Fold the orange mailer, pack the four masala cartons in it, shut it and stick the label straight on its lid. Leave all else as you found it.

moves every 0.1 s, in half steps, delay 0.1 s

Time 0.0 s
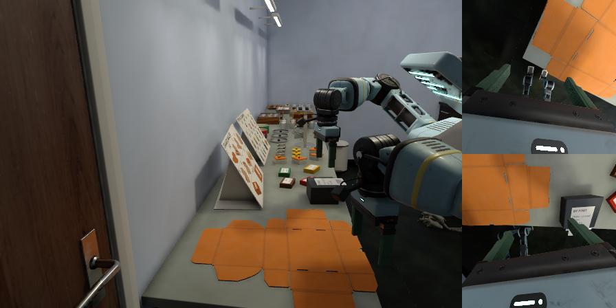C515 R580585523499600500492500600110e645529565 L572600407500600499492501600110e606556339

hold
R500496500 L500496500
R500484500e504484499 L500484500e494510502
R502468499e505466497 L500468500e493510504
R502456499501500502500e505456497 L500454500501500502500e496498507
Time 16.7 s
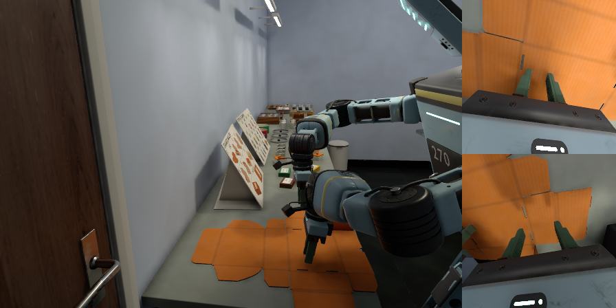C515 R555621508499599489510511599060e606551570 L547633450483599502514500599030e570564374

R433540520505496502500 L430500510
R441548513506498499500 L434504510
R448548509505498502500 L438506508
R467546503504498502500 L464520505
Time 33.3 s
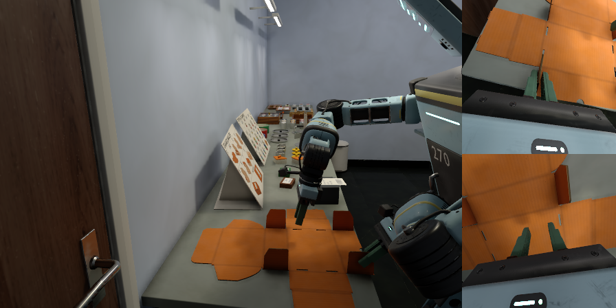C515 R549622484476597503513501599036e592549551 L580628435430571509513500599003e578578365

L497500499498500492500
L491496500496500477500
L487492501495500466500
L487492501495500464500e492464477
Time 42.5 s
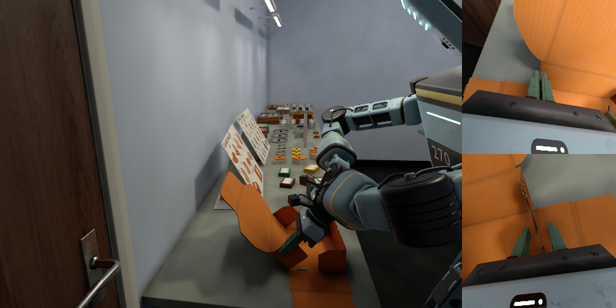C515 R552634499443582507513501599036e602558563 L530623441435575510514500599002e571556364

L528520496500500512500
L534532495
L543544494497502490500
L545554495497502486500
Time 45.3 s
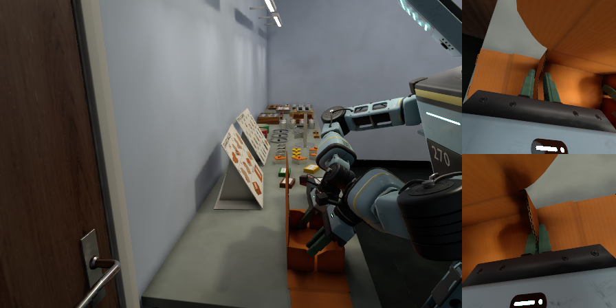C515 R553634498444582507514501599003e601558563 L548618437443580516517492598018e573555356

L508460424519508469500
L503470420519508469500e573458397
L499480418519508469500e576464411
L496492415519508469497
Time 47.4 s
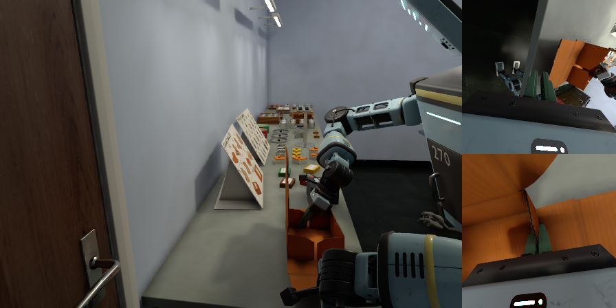C515 R553634499442581495514516598003e606559568 L547625395510576564511436576009e600552321

R499514503498502505500 L510510586
R499514503513502502500 L511500572
R498514501524502502500e470500467 L506492538500500500500
R498514501530502499500 L503486521
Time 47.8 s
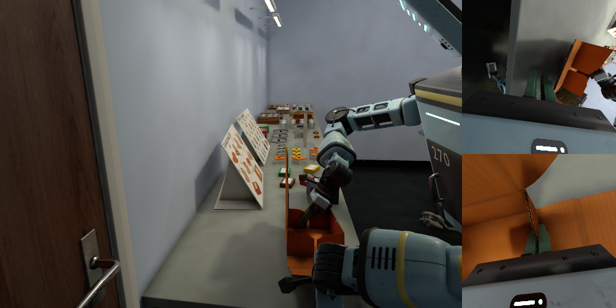C515 R553634499442581495514515598003e608560569 L548627409510574566511433574009e595554326

R498514501528502500500 L502480524
R498516504 L504476532502500499500
L505474536504500500517
L503480537506500499500
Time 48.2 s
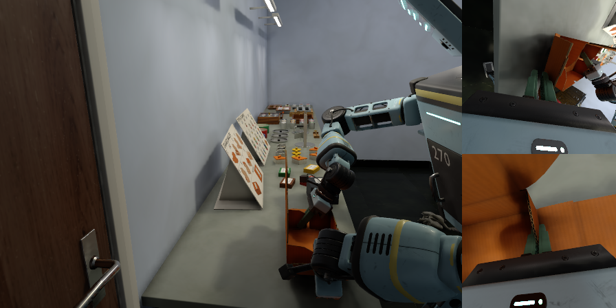C515 R553634498443582506514502599003e602558563 L549622414510574567511432573008e593553327

L505492536508500498538
R498516505502500503500 L504500535508500498500
L504504535506500499529
L503508533504500500500
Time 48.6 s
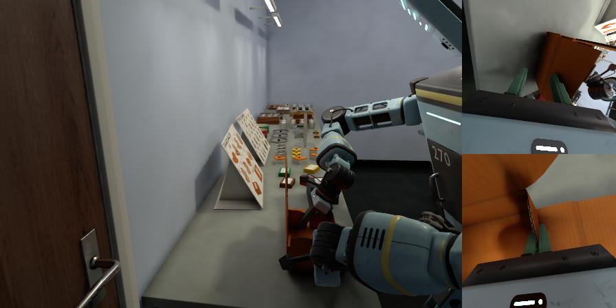C515 R553634498443582508514501599003e601558563 L550620421511570571511428569053e592554329

L504508535504500500514e487504514
L508506546503500498500e481504522
L508502560503500498500e476504530
L511502568498502501500e466498538
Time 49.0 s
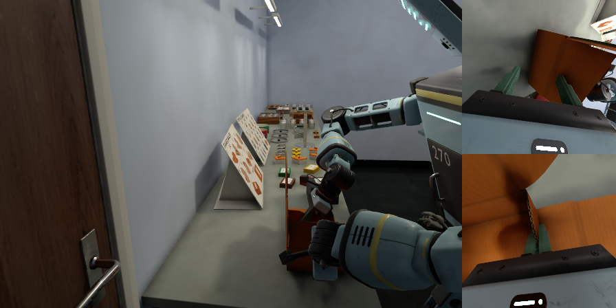C515 R553634498443582508514500599003e601558562 L551621430511567573510426567074e589556332

L511502568491502500490
L509508561479502503500
L506516547469500506491
L498520524466498512500
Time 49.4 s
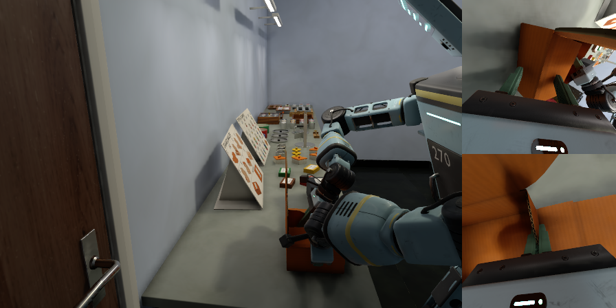C515 R553634498443582508514500599003e601558563 L553622443510574566512433573062e581553342

L492522509464498518500
L485522506465498520497
L484520504466498521490e473452561
L480520502471496526500e479462556
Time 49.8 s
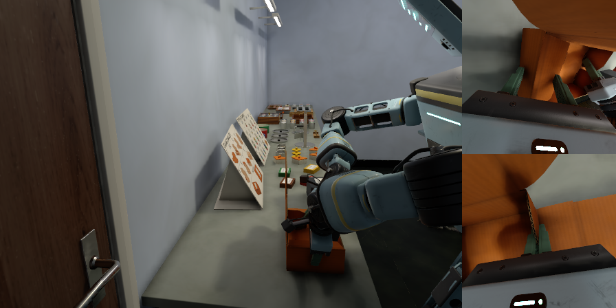C515 R553634499443582509515500599003e601558563 L552626445499589545517456588055e573542354

L479518503476496530490
L478520498477494529491
L478518501480494530490
L478520498483494528492
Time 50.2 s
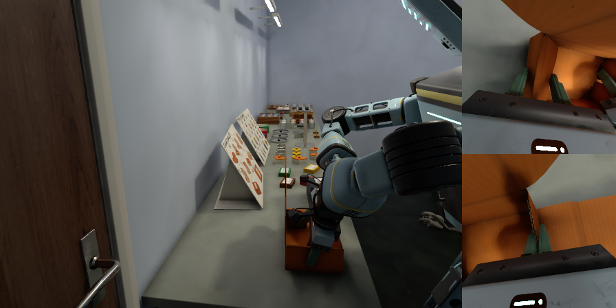C515 R553634499444582509516500599003e601558562 L549629444479594527521477595044e569536365

L481516495486494524484
L482514496488492520500
L482512492488492520500
L481504490489494522497e495506524
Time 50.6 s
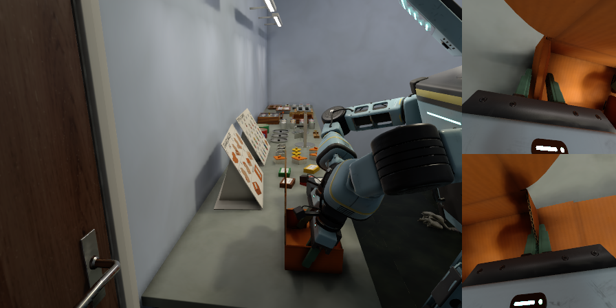C515 R553634499444582509516500599003e601558562 L546631443462591516519491598029e567538370

L479498484488492520479
L481494483490492515500
hold
L488508486
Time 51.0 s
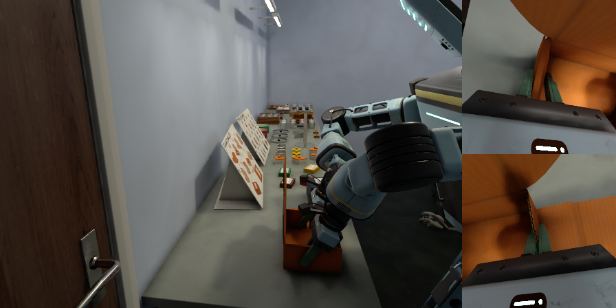C515 R552634499444582509516501599003e601558562 L544630442451587510516498599021e567538374

L490520490
L489528493496498500500
L489536493e501532502
L491538492e501534502
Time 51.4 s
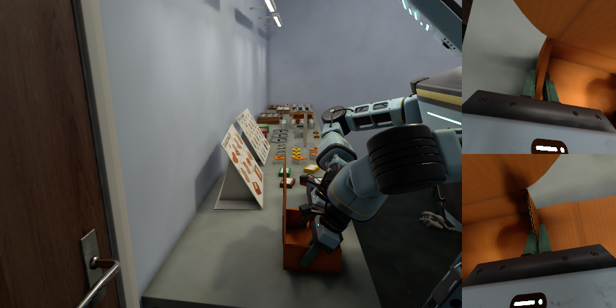C515 R552634499444582509516500599003e601558562 L544631442450586510516498599015e567539374

L491538492
hold
hold
hold
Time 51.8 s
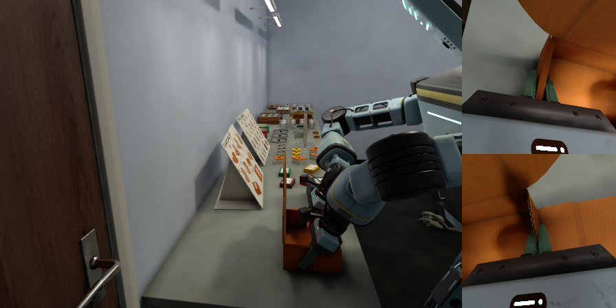C515 R552634499444582509516500599003e601558562 L543633441450586509516499599012e567542374

L495520496499498498508
hold
hold
hold
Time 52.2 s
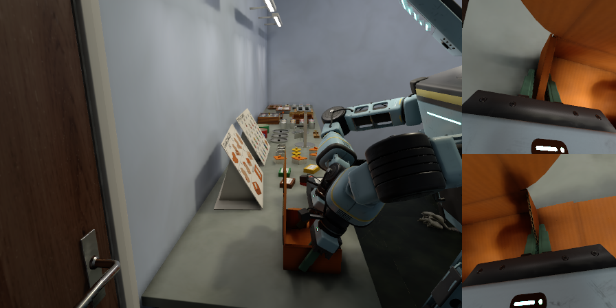C515 R552634499444582509516500599003e601558562 L543634441451587509516499599020e567542374

L494512497
L494496497
L494482497498500501487
L495482498
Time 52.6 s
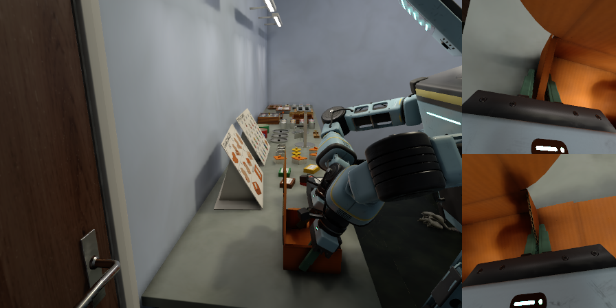C515 R552634499444582509516500599003e601558562 L543633441451587508516499599019e567542373

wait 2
L495498498501498502500
L495500498501498502496
hold
L495500498501498502504
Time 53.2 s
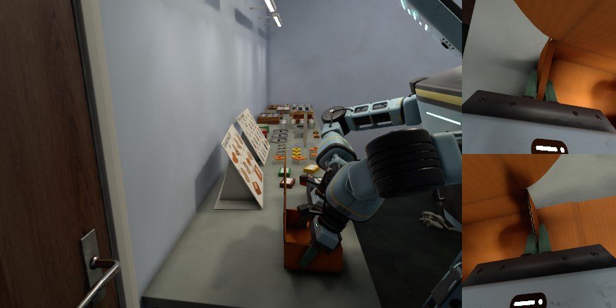C515 R552634499443582508515501599003e602558563 L543631441451587508516501599010e567540373

hold
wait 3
L495516498
R499516503502498503515 L495532498
L497528499
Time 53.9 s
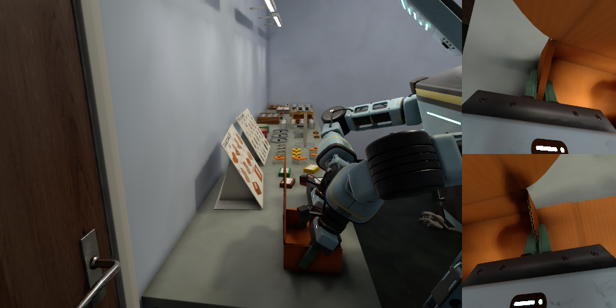C515 R552634499444582509516500599003e601558562 L543633441451587508516500599010e567541373

hold
hold
R502510503
R512490505498496497500
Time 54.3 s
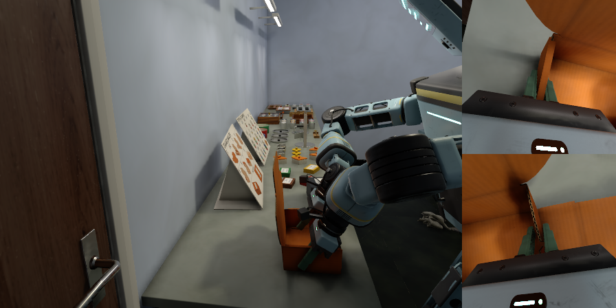C515 R552634498444582508515501599018e601558562 L542633441450586508516500599010e567543373

R524466502493494488500
R526444501489494485500
R525436504488496484500e520450535
R519434526482496480500e542444554
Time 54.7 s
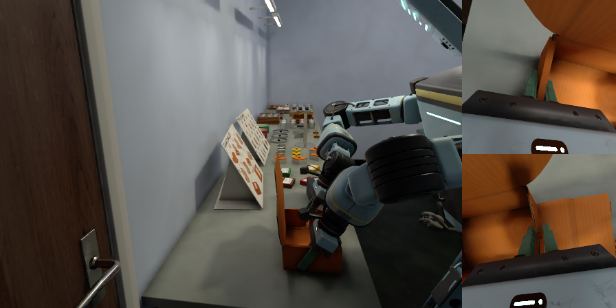C515 R558626499452587501512505599018e604553567 L542633441450586508516500599009e567543373

R512432553474494478497e573442576
R508444576469494478500 Le500504504
R509458589468494479500
R506474596468494479500
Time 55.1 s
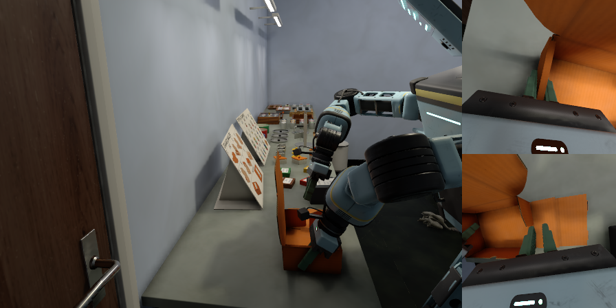C515 R561613511466592482510522597015e618542581 L542633441450586508516500599009e567543374

R505488598468492479497
R502502600468492479500
R498518598468494479500
R492540587469494478500
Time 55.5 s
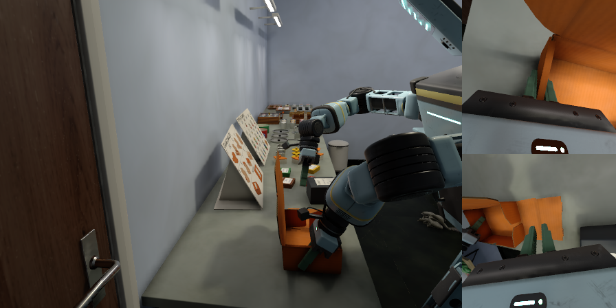C515 R562611533480589459510543590012e637542591 L542633441450586508516500599009e567542374

R488554571471492482500
R490540540482494489500
R496516514494498497503
hold
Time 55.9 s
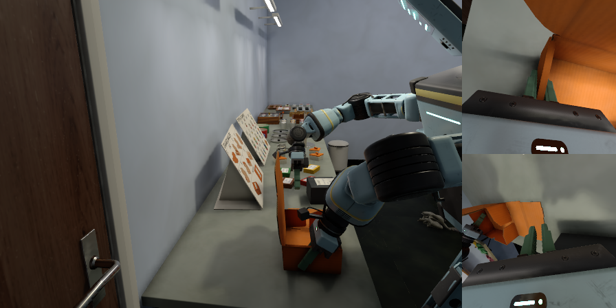C515 R560619545491583444512556582012e636548590 L542633441450586508516500599009e567542374

R499502498500500500495
hold
hold
hold
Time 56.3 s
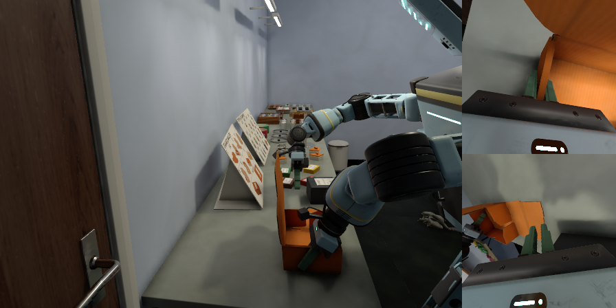C515 R561619545491582444512557581010e636548590 L542633441450586508516500599009e567542374

hold
R496516498493502499500 L499516498511498496500
R495528491485504502500 L499516498524498493500
R496534489483504503500 L498516497528500493500
R495532482483504503500 L499516498527500494500
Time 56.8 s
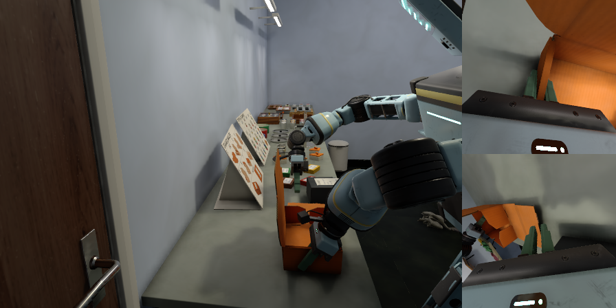C515 R560622544490578439513562577010e636550590 L542633441452586517516489598010e568543369

R488524450489504501500e481514490 L499516498518498495500
R484514419e470504487 L498516501505498497500
R488502431 L499516503488498500500e490498531
R496496461 L500516504476498502500e483490555
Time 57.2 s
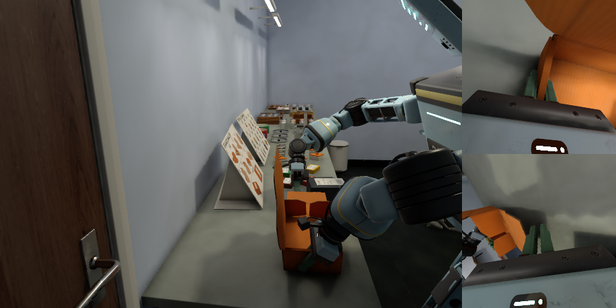C515 R558626533487574434514567573007e632553588 L542633440453585523515482597010e570546362

R498490464 L503516510474500503500e485496559
R500484468 L502516508480502502500e491502544
R498476469498500501500 Le496506525
R501476458496498500518
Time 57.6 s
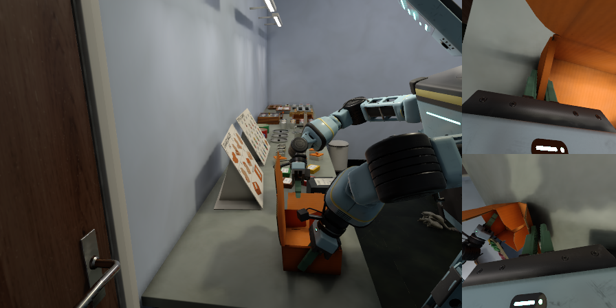C515 R558623527487574434514567573008e631552588 L542634440450586508516500599010e567542373

R505486449491498500500
R511500443491498500537
R517518445493498499500
R516516454495496498527 L502514503500498500500
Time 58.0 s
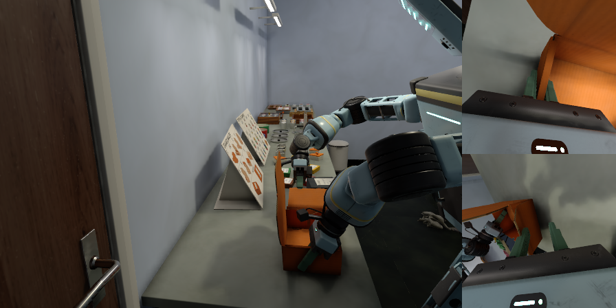C515 R558619519486570430514571569046e631551588 L542634441451587509517499599010e567542373

R515512462496496500500
R516512459497496499514
R517518440499494498500
R514518419499492498500e461506480
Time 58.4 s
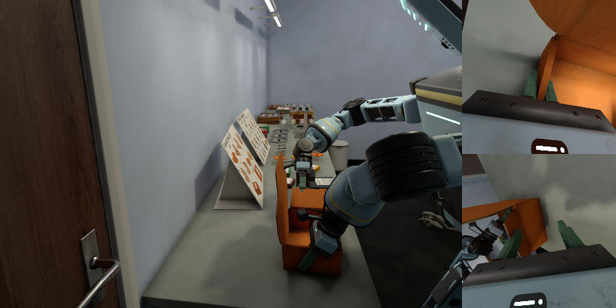C515 R559619514483567427514575565072e631553587 L543634441452587510518499598010e567542373

R511520402505492497500
R508524392512490493493
R496502500500500500500 L497502499500500500490
R502514520497500499509
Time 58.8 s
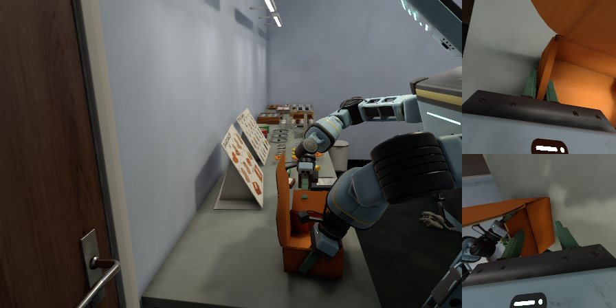C515 R560617502484566427513575565064e626551585 L543634440452587511518497598011e567542370

L493502495498498501496
hold
hold
L499504498499498503497
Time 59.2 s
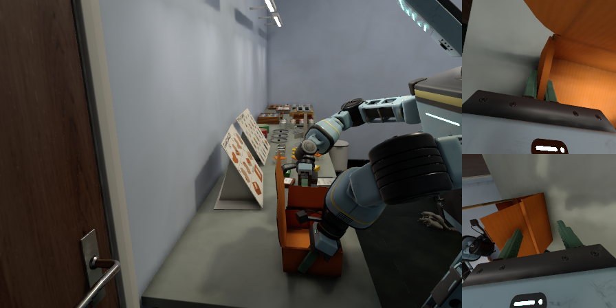C515 R558618507481566427514575564070e629553586 L542634439452587510518498598009e567542370

L500504500
hold
hold
R504512495502494496504 L500510500
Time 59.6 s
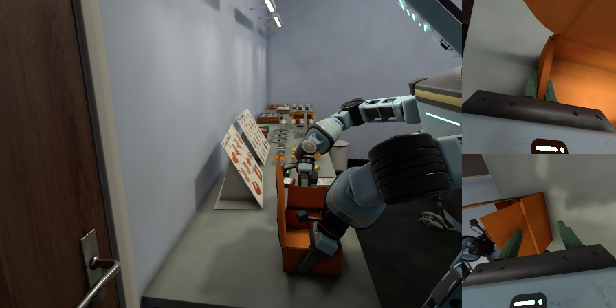C515 R558618507481566427514575564070e629553586 L542634439452587510518499598009e567542370

R507522492503490494500 L500516500
R507520484502492496500e480502488 L500518500
R503510477
R500504472 L500516500503500501500
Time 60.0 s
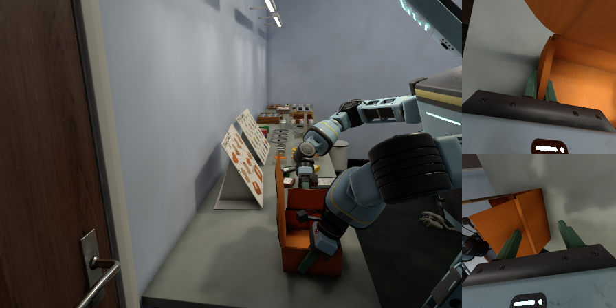C515 R559621505487567427512574566074e626554585 L542634439452587509518499598009e567542371

R500504475
R498502485
hold
hold
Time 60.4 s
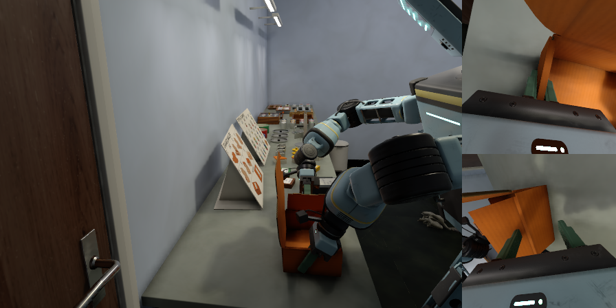C515 R559621501486568428512574566074e623554583 L542634439452587510518499598009e567542371

hold
R499500473503500498500
R497502449510500497489
R496508447520498495500
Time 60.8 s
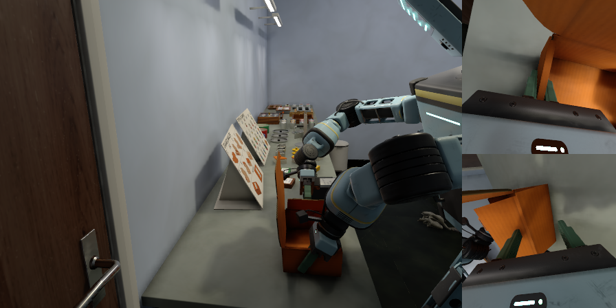C515 R559621498487569429513572568074e622553583 L542634439452587510518499598009e567542370

R494516462532498496492e433448455
R491520480537500500500e437438453
R486520496538502506500
R484520504539502508500
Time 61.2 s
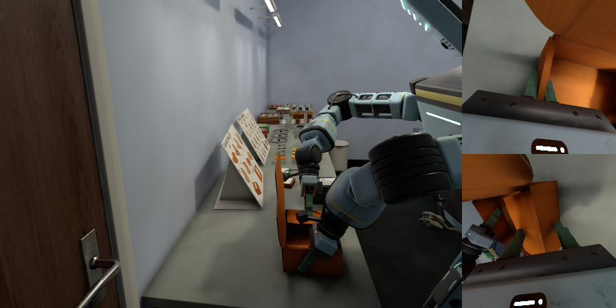C515 R558624490488583446514555582062e609544574 L542634439452587509518499598009e567542371

R483518503538502511490e463476459
R482516505536504514500e471490466
R482516508533506518490
R481516511532506521492
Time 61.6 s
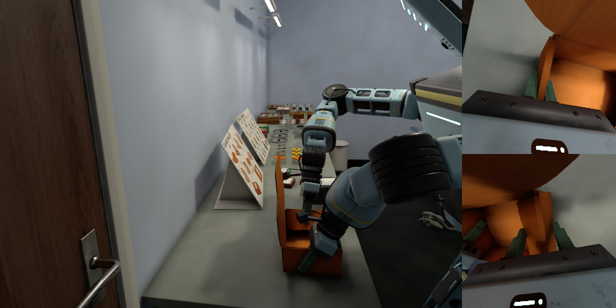C515 R555627492479593471512532594047e601537566 L542634439452587509518499598009e567542371

R480514509531506522490
R483514510525508520493
R486512512521508516485
R489512513520506514500
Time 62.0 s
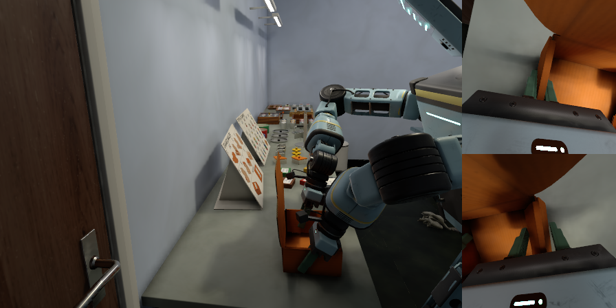C515 R552630493464593491513514598043e596537559 L542634439452587509518499598009e567542371

R489510513518506515484
R488502516519506517500e492516486
R488494520518508515473e497520495
R490492519512506509500e500512500
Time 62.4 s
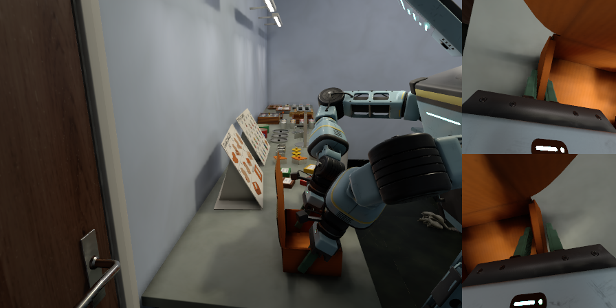C515 R550631495453588505516503599023e594540555 L542634439452587510517499598009e567542371

R495496516e502502503
R495498507
R496500505
R497504506500502500497
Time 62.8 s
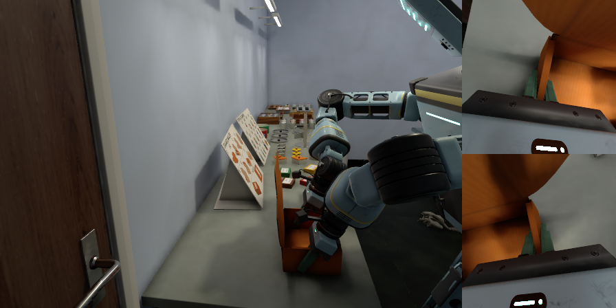C515 R550630497451587509518500598009e594541555 L542634439452587510517498599009e567542371

R497510506500502500497 L502518495
R497520506500502500497 L502522495
R496532505500502500497 L500526496e504528491
R496540505 L502532495e506538485
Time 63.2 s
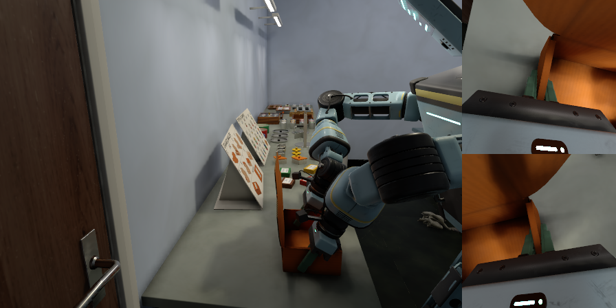C515 R550631497451587509518500598009e594542555 L542634439452587509517499599009e567542372

R497550506 L502536495e504540486
R498542505 Le503534489
R498534505
hold
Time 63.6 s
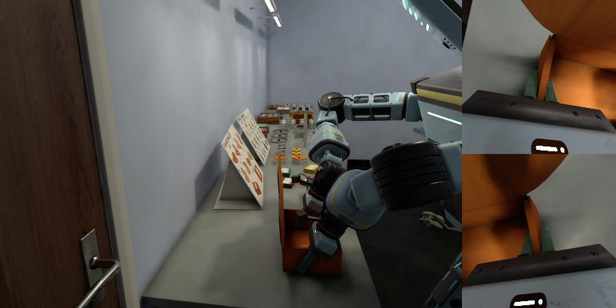C515 R550634497452587509518500598010e594544554 L542634439452587509517500599009e568545370

hold
hold
hold
hold
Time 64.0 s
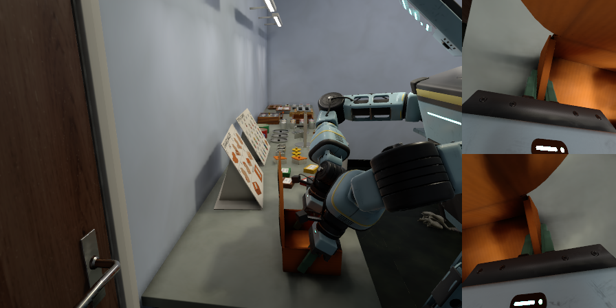C515 R550634497452587509518500598009e594544554 L542634439452587509517499599009e568545370

R496530505501502502513 L500534496503502501513
hold
hold
R496528505 L499530494
R502504503 L502506492
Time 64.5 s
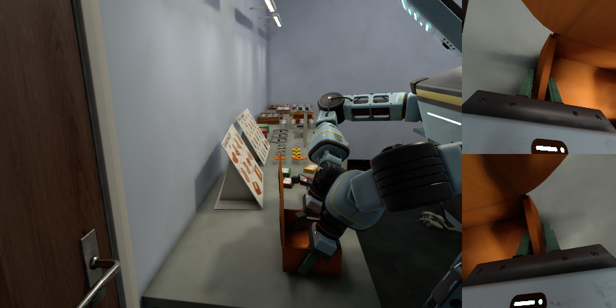C515 R550634497453588508518500598022e594544554 L542635440454588509517498599022e568545370

R517464502 L513464490500502509500
R530422497e509450516 L520422491500502512500e506454478
R536394491e512430514 L525394495e508432482
R536408512502494499504e526434529 L528404484497500504500e511434475
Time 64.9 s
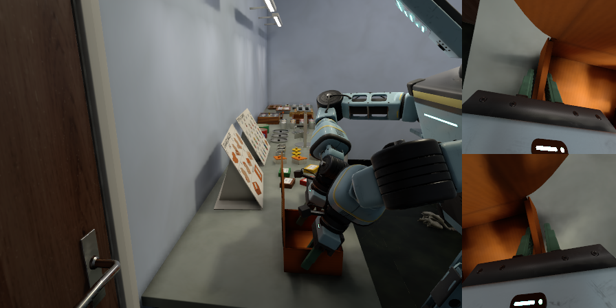C515 R553626497452587510519500598022e595539557 L544627438452587509518499598022e568540367

R529430551502486492500e551442561 L524420470498500497500e520444459
R525450580504482486505e574452582 L520434454497500490500e528450443
R529466596504480486500 L521442440497500490500e536456429
R531482600504478486504e600496588 L524454429499500489500e544466423
